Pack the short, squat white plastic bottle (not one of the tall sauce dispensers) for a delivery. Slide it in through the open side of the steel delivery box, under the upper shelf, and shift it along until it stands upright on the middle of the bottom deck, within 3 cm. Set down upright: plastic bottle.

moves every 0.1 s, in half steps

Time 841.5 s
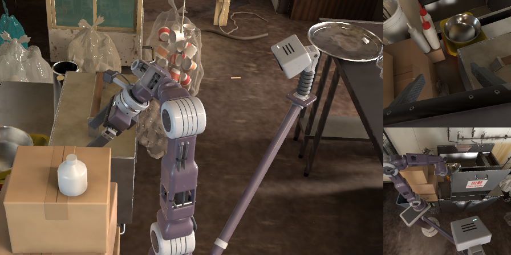C539 R454730518438579503506501600110e509660459

hold
R501494498
R502484494499498502500
R502464486498496506500
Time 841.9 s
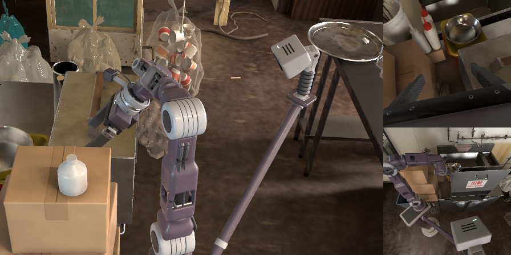C539 R454728517438578502505501600110e509660458

R503444476495496511500
R505420468494494513500
R506406462494492515500
R506396456493490519500
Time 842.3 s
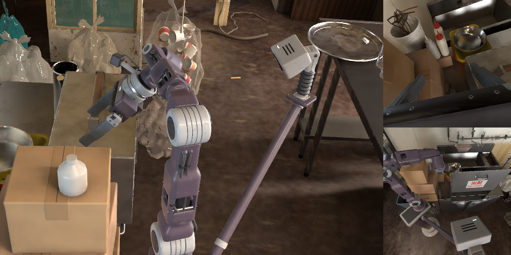C539 R455712511431572497501505600110e511660453

R508396450492490521500
R509400444494490521500
R514404435493490523500
R517416424495490526500
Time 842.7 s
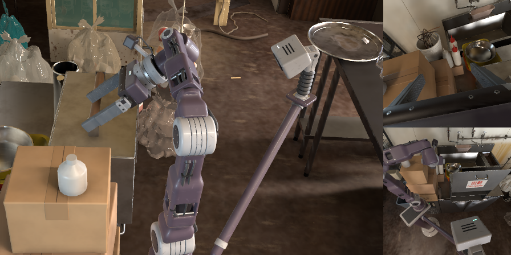C539 R457693499422562490494508599110e514661446

R521428412496490528500
R525446403498490531500
R529462396498490531500
R530480394498492531500e550536410
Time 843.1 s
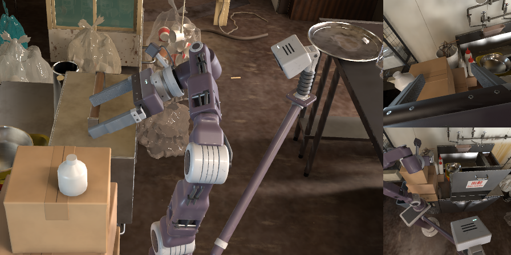C539 R462683480412545486487507599110e520664432

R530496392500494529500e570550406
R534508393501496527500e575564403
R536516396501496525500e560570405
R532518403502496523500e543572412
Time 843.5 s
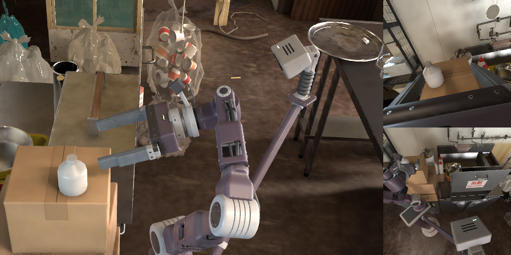C539 R469684459405527484484503599110e532676412

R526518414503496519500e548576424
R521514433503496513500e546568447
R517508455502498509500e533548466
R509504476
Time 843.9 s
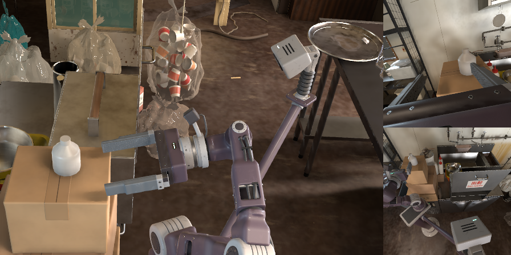C539 R473687447403517484483500599110e540690400

R503502490499498502500
hold
hold
R494502507500504500500
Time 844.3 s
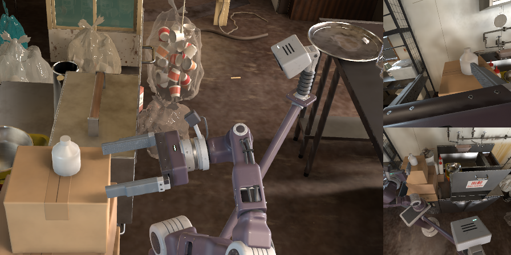C539 R473687447403517483483500598110e541691399

R487502515500510500500
R476504526500518500500
R464506538501524498500
R450508546500530500500
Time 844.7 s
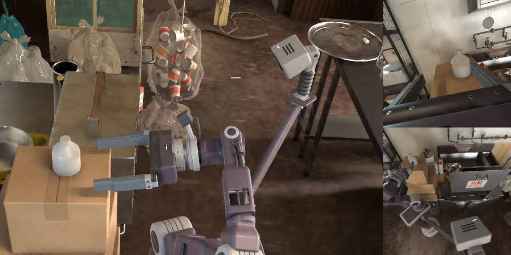C539 R467688453402518496495500600110e536691396

R440508550500530500500
R439510541500526500500
R439510531500518500500
R441510519
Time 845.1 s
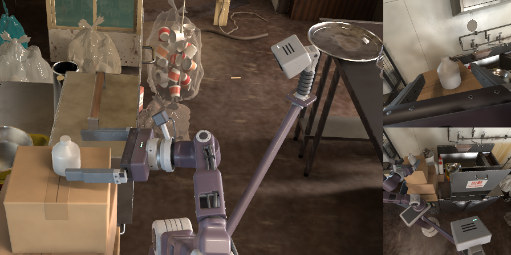C539 R455690460402518510510500599110e524690393

R442510513500504500500
R455508506
R468506503
R483502501
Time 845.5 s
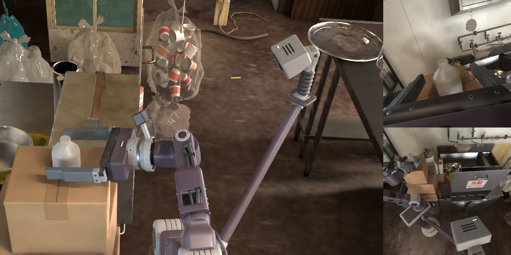C539 R446691461402518511512500599110e519689394

hold
hold
R500500500
hold
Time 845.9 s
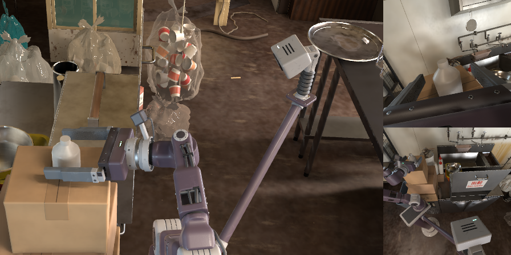C539 R446691461402518511512500599110e519688394

R500500500500500500460
R500500500500500500460
R500500500500500500460
R500500500500500500460
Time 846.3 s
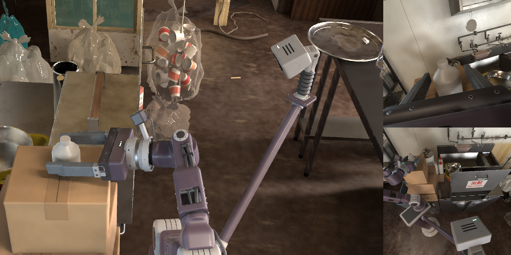C539 R446691461402518511512500599069e519688394

R500500500500500500460
R500500500500500500460
R500500500500500500490
R500500500500500500490
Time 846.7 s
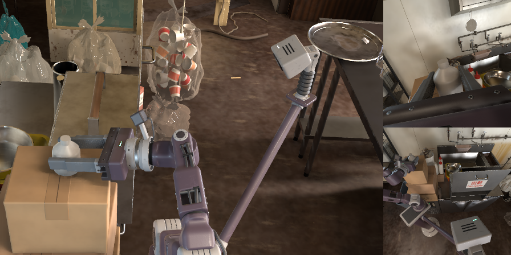C539 R446691461402518511512500599054e519688394

R500500500500500500490
hold
hold
hold
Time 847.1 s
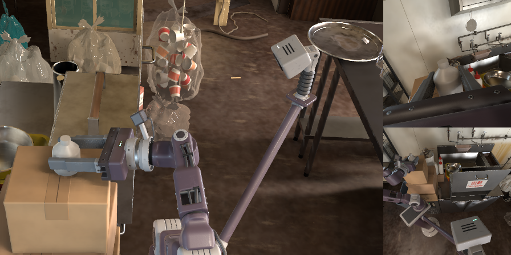C539 R446691461402518511512500599054e519688394

hold
R500490500
R502476501
R507454512500504500500
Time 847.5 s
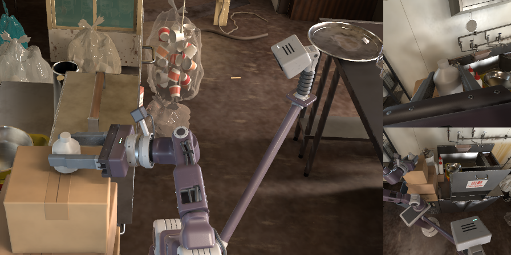C539 R446688462402518512512500599054e518688394

R515440527499508502500
R531450559499514502500e490472526
R546470586501520502500e490466535
R555488601501524502500e491464539
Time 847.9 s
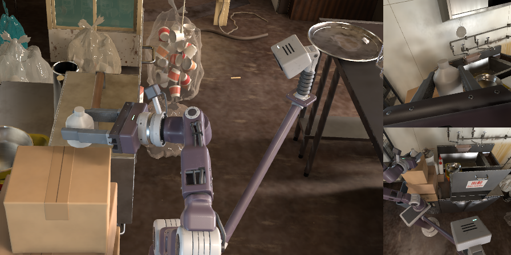C539 R453680474404518521522500598054e517683399

R557496606500526500500
R559498606500528500500
R561498609500528500500
R561500607500528500500
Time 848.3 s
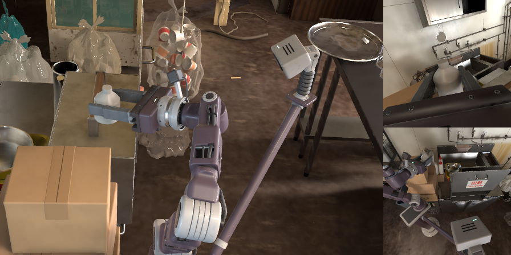C539 R465679495409518538538500592054e517675408

R559500606500528500500
R561498607502528501500
R561498607502528501500
R562498605500528500500e488470563
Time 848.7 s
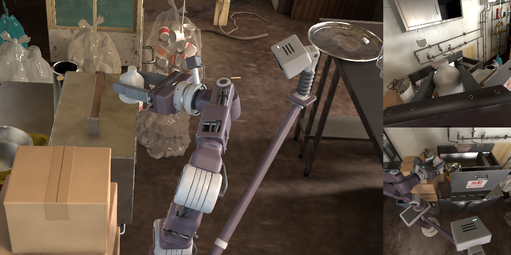C539 R477679516417518553554500584054e516669420

R562498605500528500500
R563500607502526501500
R560504604502526501500
R558514604500524500500
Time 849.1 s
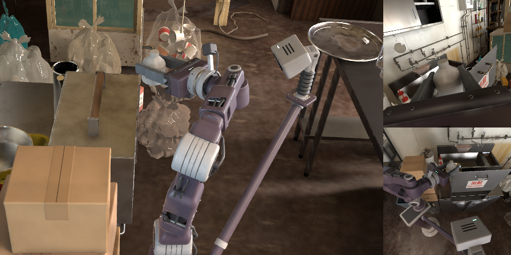C539 R489679536427518566567500574054e515663434

R557526601500520500500
R552544596502514501500
R544560587
R531578573502500501500
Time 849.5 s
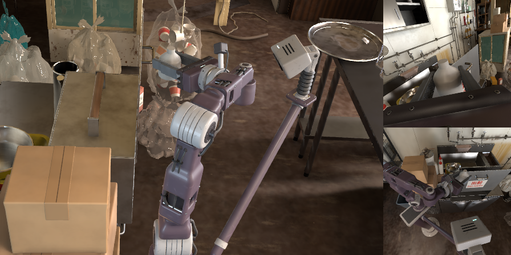C539 R499689555432517571572500569054e514661454

R521592558500492500500
R509602542500486500500
R502608530498482499500
R496612520498478499500
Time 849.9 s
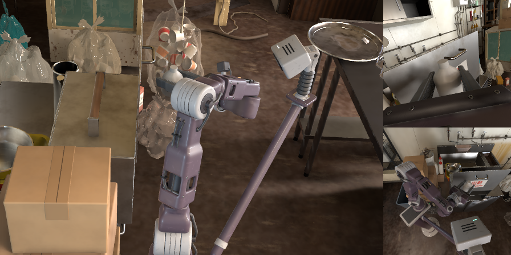C539 R500709563425517564565500576054e514664480

R492612512498474499500
R491612510498474499500
R491614510500474500500
R491614510501474498500
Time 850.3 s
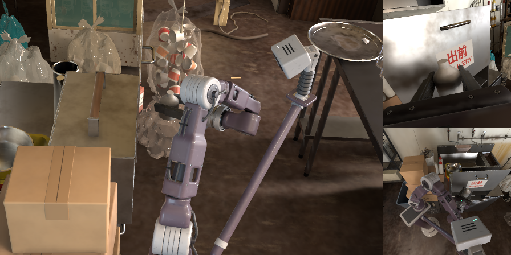C539 R499732565415516549550500587054e520676504

R491612510499474498500
R491614510499474498500
R491614510498476499500
R490612512498478499500
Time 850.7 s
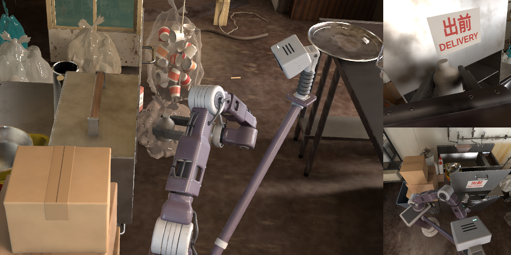C539 R497754567407517533534500594054e526694521

R490612514499480498500
R491612518501484498500
R490610520501486498500
R487610525501488498500
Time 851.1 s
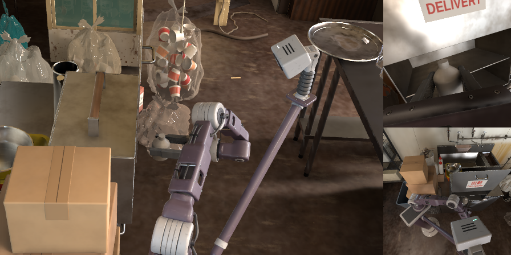C539 R495777570404517521521500598054e529714532

R486608527499492498500
R485606531499496498500
R484606533501496498500e499608518
R485596531
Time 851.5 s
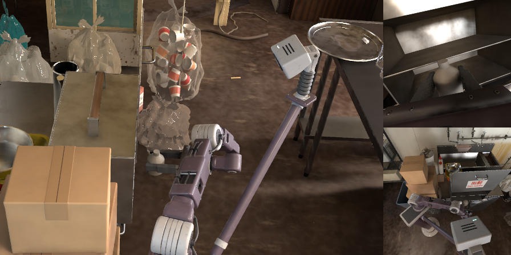C539 R492798576403517515515500599054e531736537

R486582527501500498500
R490560520
R494538513499500498500
R498516508
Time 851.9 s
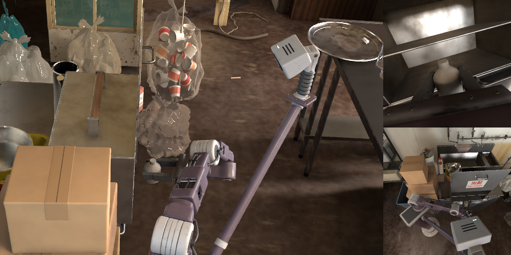C539 R490809579403517515515500599054e531750537

R501504504500500500500
hold
hold
hold
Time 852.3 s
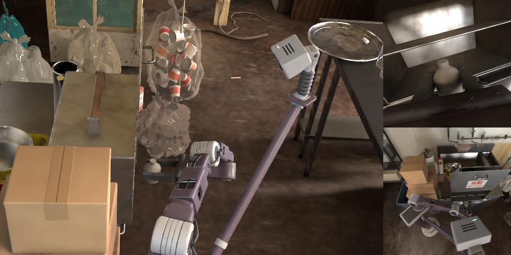C539 R490809580403517515515500599054e531751537

R489500501
R478502504
R456502508
R439502510
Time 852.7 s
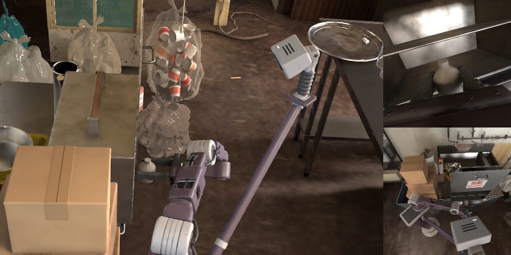C539 R484810581403517515515500599054e529751538

R424502512
R416502512
R414502511
R416502512
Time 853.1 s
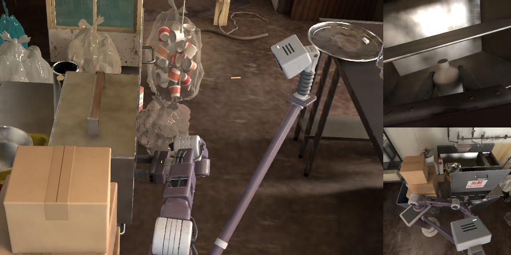C539 R467810583403517515515500599054e519750540

R418502512e445500503
R421504513e448504502
R430506511e454506500
R443508509
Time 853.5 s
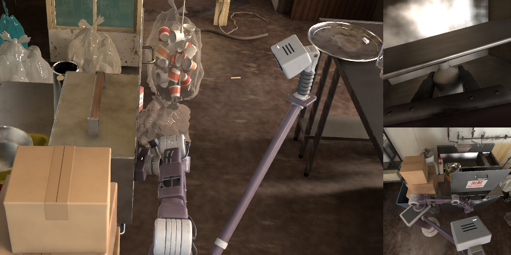C539 R452811586403517515515500599054e509750540

R459512507
R471514506
R484516504
R494516500
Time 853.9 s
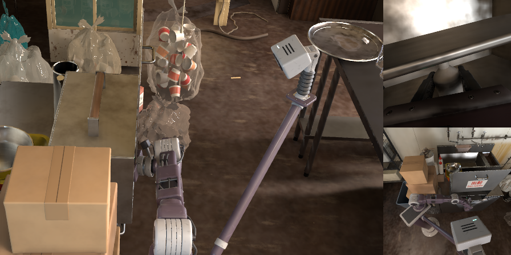C539 R447814587403517515515500599054e506754540

hold
hold
R500500500
hold
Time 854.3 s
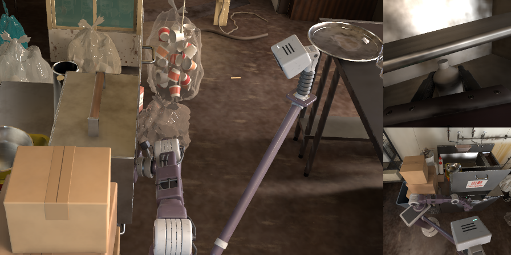C539 R447814587403517515515500599054e506754540

hold
hold
R500500500500500500540
R500500500500500500540
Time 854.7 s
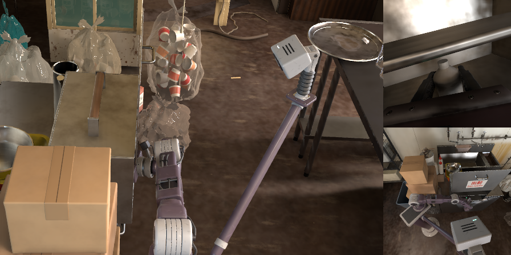C539 R447814587403517515515500599054e506754540

R500500500500500500540
R500500500500500500540
R500500500500500500531
hold
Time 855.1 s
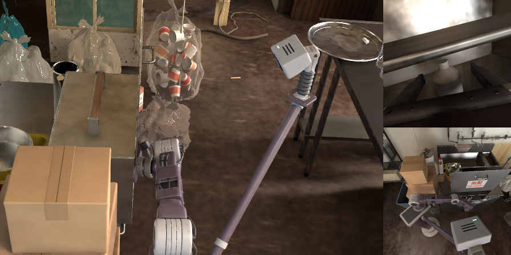C539 R447814587403517515515500599110e506754540

hold
R507500498
R518500497
R537498496
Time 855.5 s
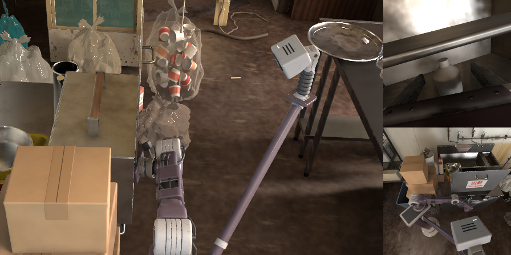C539 R449814586403517515515500599110e507754540

R554494492
R574490490
R585490487
R591490486
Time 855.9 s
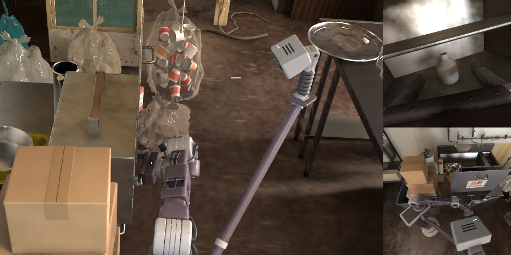C539 R464813584403517515516500599110e515752540

R593490487
R593488487
R591488486
R585490487
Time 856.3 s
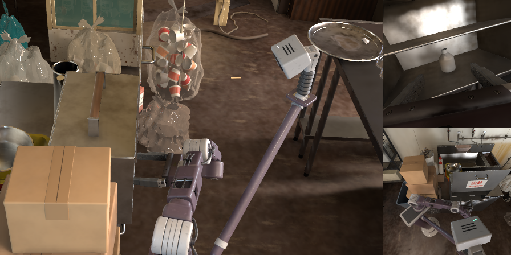C539 R482810581403517515515500599110e526751539

R574492488
R555494490
R535496495e516506496
R517498499
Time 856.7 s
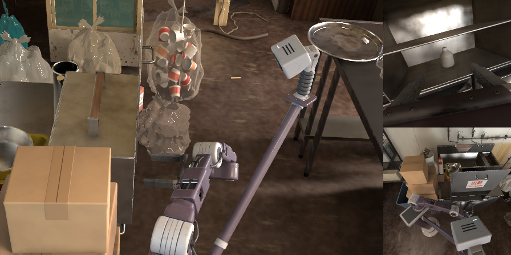C539 R492809580403518515515500599110e533752537

hold
hold
hold
hold
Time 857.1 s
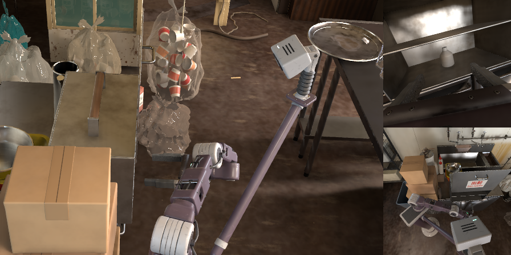C539 R493809580403517515515500599110e533752537

hold
hold
hold
hold
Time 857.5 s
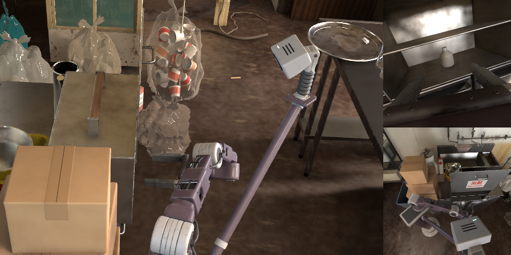C539 R493809580403517515515500599110e533752537

hold
hold
hold
hold
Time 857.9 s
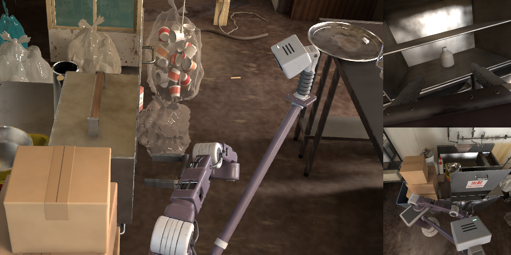C539 R493809580403517515515500599110e533752537

hold
hold
hold
hold
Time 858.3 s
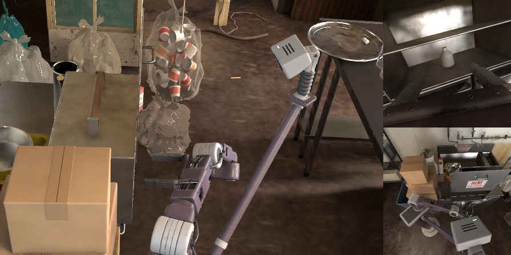C539 R493809580403517515515500599110e533752537

done
